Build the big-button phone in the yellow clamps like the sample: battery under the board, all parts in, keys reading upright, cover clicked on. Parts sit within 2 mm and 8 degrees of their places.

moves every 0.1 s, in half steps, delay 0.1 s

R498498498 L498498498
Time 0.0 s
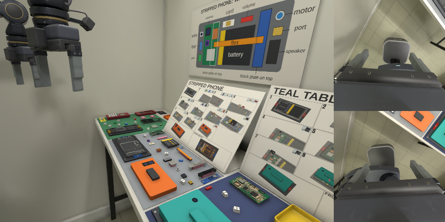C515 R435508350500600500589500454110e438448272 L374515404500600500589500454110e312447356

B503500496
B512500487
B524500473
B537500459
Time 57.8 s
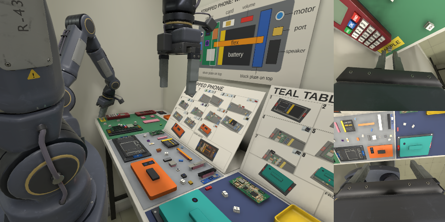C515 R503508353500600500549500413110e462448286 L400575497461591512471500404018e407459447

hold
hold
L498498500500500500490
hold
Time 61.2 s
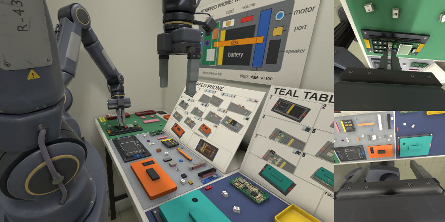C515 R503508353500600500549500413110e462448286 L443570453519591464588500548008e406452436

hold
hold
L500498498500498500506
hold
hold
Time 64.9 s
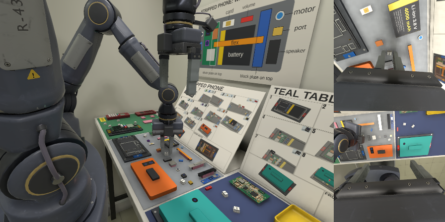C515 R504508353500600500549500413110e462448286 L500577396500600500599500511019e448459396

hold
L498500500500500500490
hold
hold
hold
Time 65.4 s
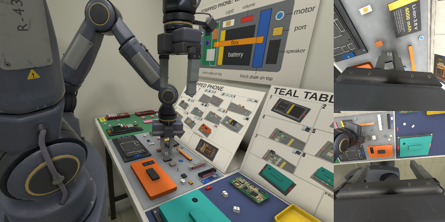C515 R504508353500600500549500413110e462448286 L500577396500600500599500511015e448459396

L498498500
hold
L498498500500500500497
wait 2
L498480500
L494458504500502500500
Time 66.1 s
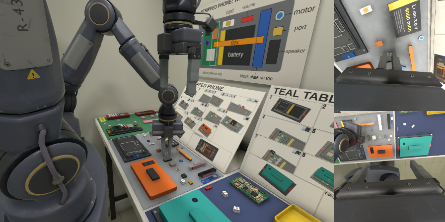C515 R504508353500600500549500413110e462448286 L500577396500600500599500511012e448459396

L478434520500512498500
L455428542500526500500
L429450568500542500500
L413482585500552500500
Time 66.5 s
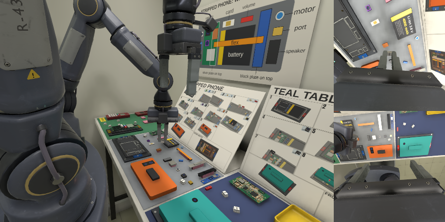C515 R503508352500600500549500413110e462448286 L494564402500600500600500499012e438453401

L401498594500558500500
L402500596500560500500
L400500597502560502500
L403500594502560502500
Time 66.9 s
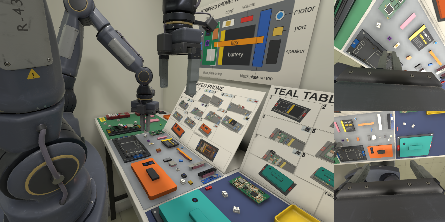C515 R503508353500600500549500413110e462448286 L475564421501600499591499459012e422448416

L401498594500560502500
L403500594500558500500
L407504590502556500500
L416510581502552500500
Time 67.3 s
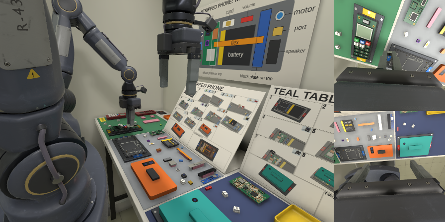C515 R503508353500600500549500413110e462448286 L455564440501600499567499425012e405447425

L442520555502534502500
L470528529502518502500
L491522509
hold
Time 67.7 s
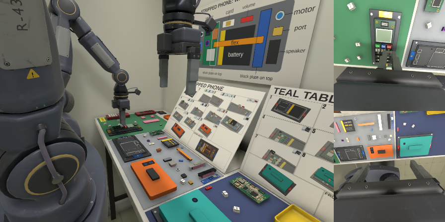C515 R503508353500600500549500413110e462448286 L445568450500600500549500413012e400448428

L498500500
hold
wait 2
L498504498
L498510498
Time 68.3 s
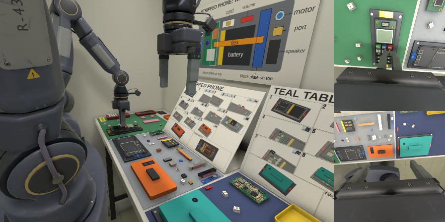C515 R503508353500600500549500413110e462448286 L445569450500600500549500413012e401448429

L498514498
L500512500
hold
hold
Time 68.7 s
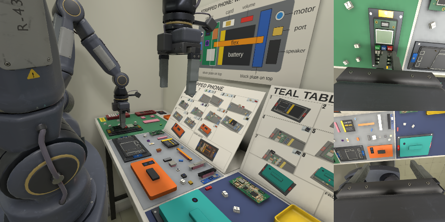C515 R503508353500600500549500413110e462448286 L445572450500600500549500413012e404449430

hold
L498498498500500500506
hold
hold
hold
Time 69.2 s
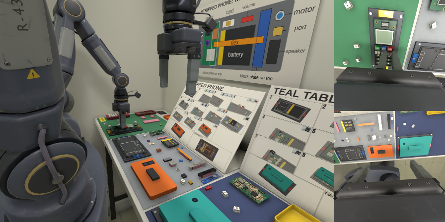C515 R503508353500600500549500413110e462448286 L445571450500600500549500413018e404449430

hold
hold
L500484498
L508468495500496500500
L535468483500478500500
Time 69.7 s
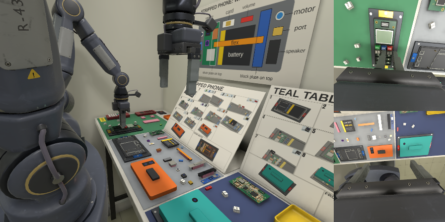C515 R503508353500600500549500413110e462448286 L445568450500600500550500413018e401448429

L568476468500460500500
L595488456500444500500
L605498453500440500500
L599512454500442500500
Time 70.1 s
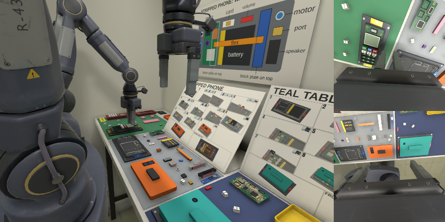C515 R503508353500600500549500413110e462448286 L459566444500600500572500431018e408448427

L583524461500450498500
L548532478500470498500
L519534490500486498500
L502522498
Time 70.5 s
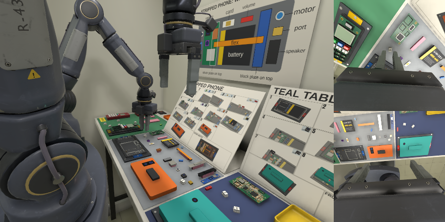C515 R504508353500600500549500413110e462448286 L474571437499600500589501455018e425451423

hold
hold
hold
hold
L498508500
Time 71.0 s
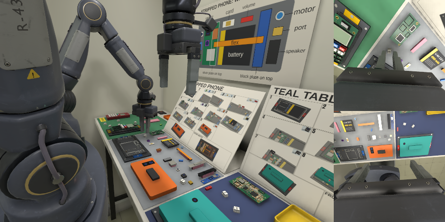C515 R503508353500600500549500413110e462448286 L474573437500600500590500455018e428452424

L498518500
L498522498500502500500
L500518498
hold
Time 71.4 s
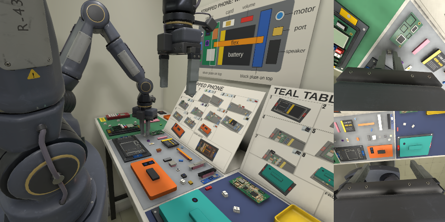C515 R503508353500600500549500413110e462448286 L474577437500600500589500455018e431454424

L500502500
hold
L498500500500500500490
hold
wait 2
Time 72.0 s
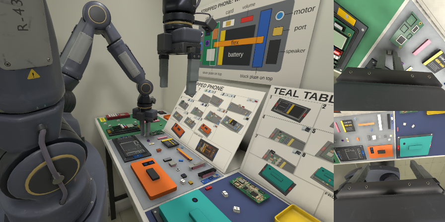C515 R503508353500600500549500413110e462448286 L474577437500600500589500455012e431454424

hold
hold
L498498498500500500497
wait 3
L500478500
L496458502500504498500
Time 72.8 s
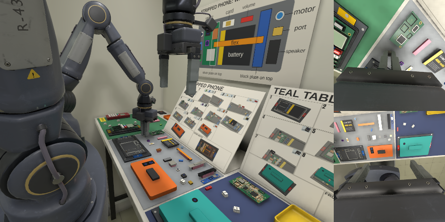C515 R503508353500600500549500413110e462448286 L474577437500600500589500455008e430454424

L483438507500530498500
L465436515500560500500
L452450522500586500500
L444476525500598502500
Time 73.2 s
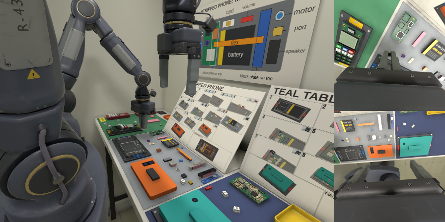C515 R503508353500600500549500413110e462448286 L471566438501600500578499438008e419450425

L440494525500604502500
L440498525500604500500
L442500525500604500500
L442500525500606500500
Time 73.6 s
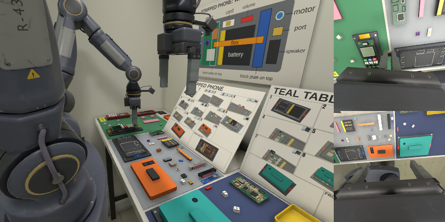C515 R503508353500600500549500413110e462448286 L460564444500600500519500402008e406449429

L442500525500604500500
L442500525502602500500
L444504523502600500500
L449512520502594500500
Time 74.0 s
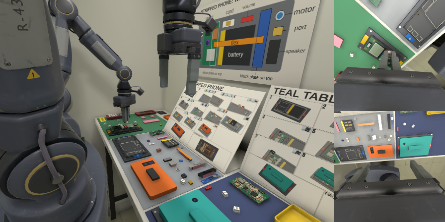C515 R503508353500600500549500413110e462448286 L446564450500600500440500420008e395449429

L463522515500566500500
L479526508500536500500
L490520503500516502500
hold
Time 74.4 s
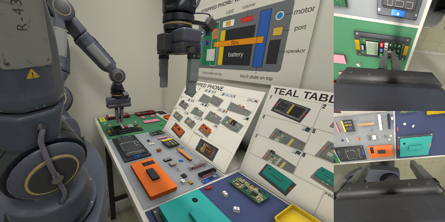C515 R503508353500600500549500413110e462448286 L440568452500600500413500450008e395449431

hold
hold
L498498498
hold
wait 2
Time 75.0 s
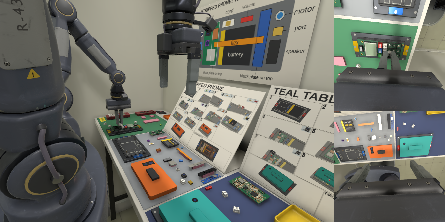C515 R503508353500600500549500413110e462448286 L440569452500600500413500451008e395449431

L500504498
L500510498
L498514498
L498512498
hold
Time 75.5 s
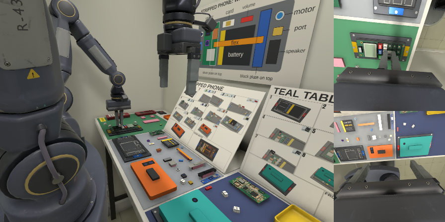C515 R503508353500600500549500413110e462448286 L440571452500600500413500451008e397450432

hold
hold
L498498498500500498506
hold
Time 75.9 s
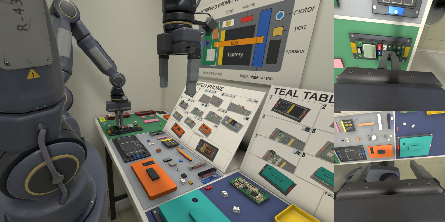C515 R503508353500600500549500413110e462448286 L440572452500600500413500451008e398450433

hold
L500500500
hold
hold
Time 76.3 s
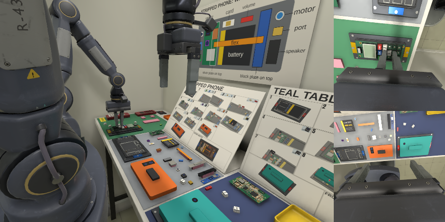C515 R503508353500600500549500413110e462448286 L440572452500600500413500451014e397450433

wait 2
L500488504500498500500
L505478516500494500503
L520482545500482500500
L532494572500468500500
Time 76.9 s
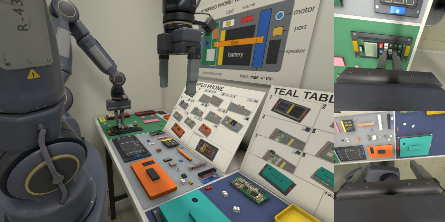C515 R503508353500600500549500413110e462448286 L440570454500600500414500450014e396450432

L542500593500460500500
L546500601500456500500e561524535
L544502597500458500500
L539506585502462500500
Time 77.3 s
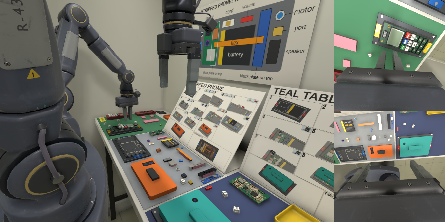C515 R503508353500600500549500413110e462448286 L448569471500600499429500429017e405453438

L523516556502476500500
L510522527502488500500
L503516508
hold
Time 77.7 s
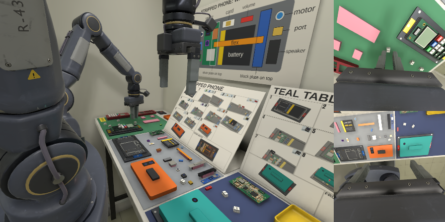C515 R503508353500600500549500413110e462448286 L454572484500600500444500417017e414458444

hold
hold
hold
L500508498
L502516498
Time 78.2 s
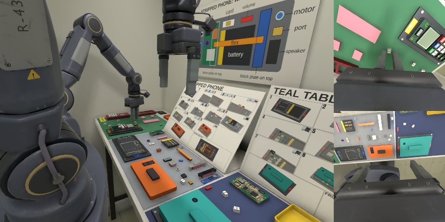C515 R503508353500600500549500413110e462448286 L454573484500600500444500417017e415459445

L500520498
L500518498
L498512498
hold
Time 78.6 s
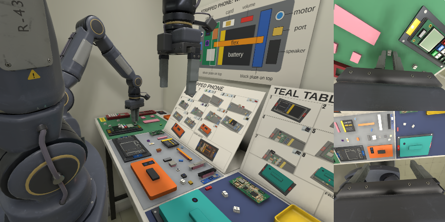C515 R503508353500600500549500413110e462448286 L454577484500600500444500417017e417460446

hold
L500498498500500500490
hold
hold
hold
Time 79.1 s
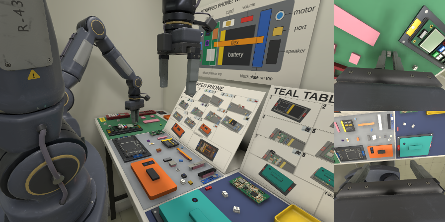C515 R503508353500600500549500413110e462448286 L454577484500600500444500417017e417461446

hold
hold
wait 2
L498480498
L496460494500502500500
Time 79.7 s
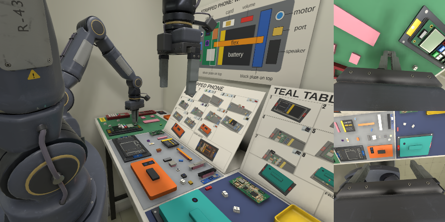C515 R503508353500600500549500413110e462448286 L454577484500600500444500417009e417461446

L482444471500512500500
L463442445500526500500
L445460418500538500500
L434484403500544500500
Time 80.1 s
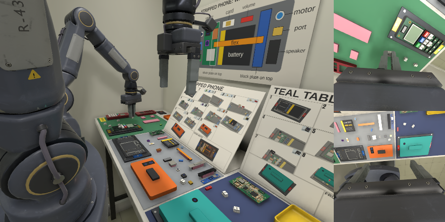C515 R503508353500600500549500413110e462448286 L450566477500600500435500424009e409455440

L431500395500546500500
L440504409500540500500
L456512431498530500500
L475518460498516500500
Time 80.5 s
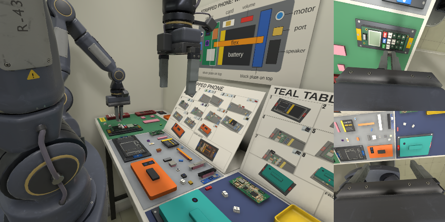C515 R503508353500600500549500413110e462448286 L437566457501600500415501447009e394449430

L489514485500506500500
L496506494500502500500
hold
hold
hold
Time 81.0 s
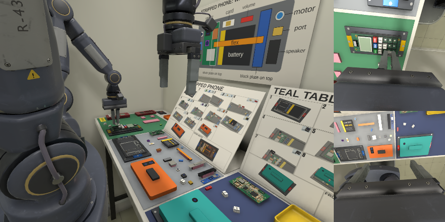C515 R503508353500600500549500413110e462448286 L435569454501600500413500451009e392449429

L500504500
L500510500
L498512498
L498510498
L498506498
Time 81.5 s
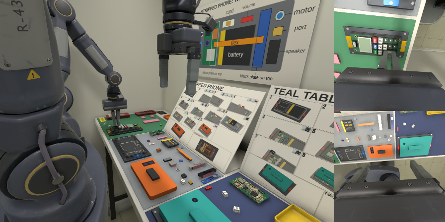C515 R503508353500600500549500413110e462448286 L435571454500600500413500451009e394449431

hold
hold
hold
L500498500500500500506
hold
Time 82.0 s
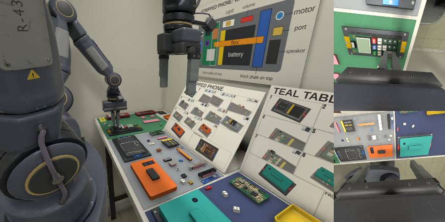C515 R503508353500600500549500413110e462448286 L435572454501600500413500451009e395450431

hold
hold
hold
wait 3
L496488504500492500500
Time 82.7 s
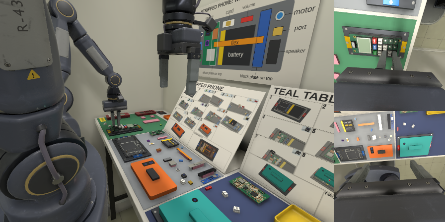C515 R503508353500600500549500413110e462448286 L435572454500600500413500451015e395450431

L495480514500480500503
L493482533500452500500
L488494549500426500500
L487498561500410500500
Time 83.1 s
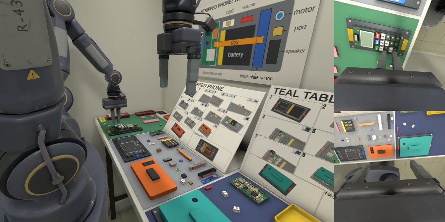C515 R503508353500600500549500413110e462448286 L434569457500600500422500438018e393449430

L486500567500402500500
L486498567500402500500
L486500567500402500500
L486498567500402500500
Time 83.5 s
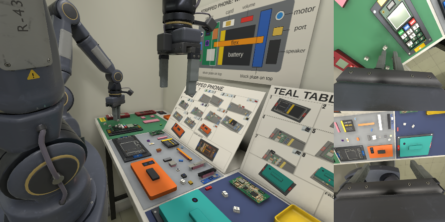C515 R503508353500600500549500413110e462448286 L432569471500600500478500403018e397451433

L484500568500402502500
L485502563500406502500
L487508555502416500500
L489516539502440500500
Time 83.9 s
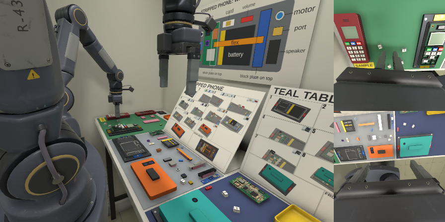C515 R503508353500600500549500413110e462448286 L429569484500600499545500411018e403453438

L494520523500464500500
L497514510500484500500
hold
hold
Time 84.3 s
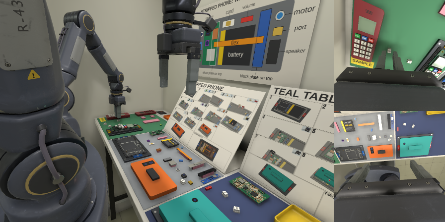C515 R503508353500600500549500413110e462448286 L427573491500600499570500429018e407456442

hold
hold
L500508498
L502518498
L500522498
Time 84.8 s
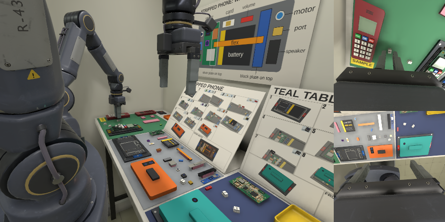C515 R503508353500600500549500413110e462448286 L427573491500600500570500429018e407456443

L500518498
L498510498
hold
hold
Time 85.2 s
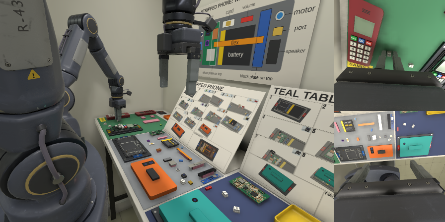C515 R503508353500600500549500413110e462448286 L428577491500600500570500429018e409458445

L500498498500500500490
hold
hold
hold
hold
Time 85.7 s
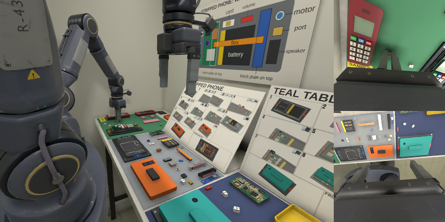C515 R503508353500600500549500413110e462448286 L428577491500600500570500429008e409458445

hold
L498498498500500500497
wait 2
L500478498502502500500
L501458494502508500500
L506444471500534498500
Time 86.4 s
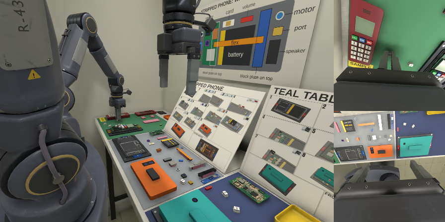C515 R503508353500600500549500413110e462448286 L428573490500600500568500427008e407456442

L510446447500566500500
L514462431500590500500
L516484422500598500500
L517498420500602500500
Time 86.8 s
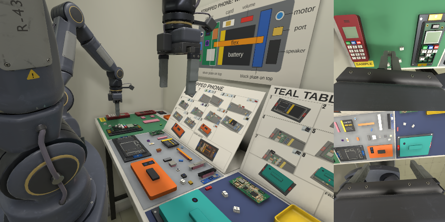C515 R503508353500600500549500413110e462448286 L430566480500600500528500404008e400451435

L517498420500602500500
L516498420500602500500
L516500420500604500500
L516502424500600500500
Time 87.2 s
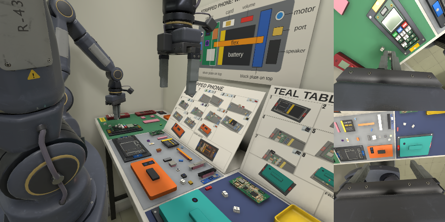C515 R503508353500600500549500413110e462448286 L434566464500600500456501410008e393449430

L514504431500590500500
L510510447500566500500
L505516465498540500500
L503514486498518500500
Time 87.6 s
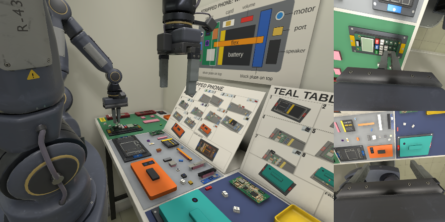C515 R503508353500600500549500413110e462448286 L437568451500600500414500449008e392449429

hold
hold
hold
hold
L498504498
